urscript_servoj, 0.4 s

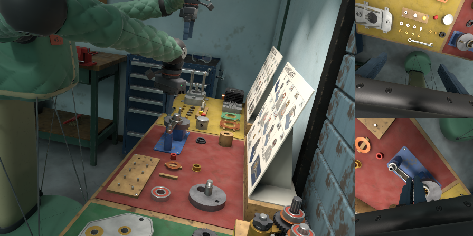R joints 104 46 -110 121 -87 77 14, 651 -155 132, -1 0 -100, -86 51 0, 4. L joints 108 54 -87 119 -73 100 -113, 635 225 362, 0 0 -100, 0 -100 0, 110. Torso joints 684. Base. Camera 848 -1135 475, -15 93 -35, 97 20 11
servoj([1.8193, 0.8063, -1.9168, 2.1107, -1.5102, 1.3450, 0.2381]) # right
rq_move(245) # right
servoj([1.8818, 0.9498, -1.5162, 2.0853, -1.2657, 1.7450, -1.9734]) # left
rq_move(0) # left
set_torso([0.684])
set_base([0.000, 0.000, 0.0000])

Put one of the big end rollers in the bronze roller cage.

servoj([1.8218, 0.7260, -1.8983, 2.0711, -1.4895, 1.3405, 0.3705]) # right
rq_move(255) # right
set_base([0.000, 0.000, 0.0006])
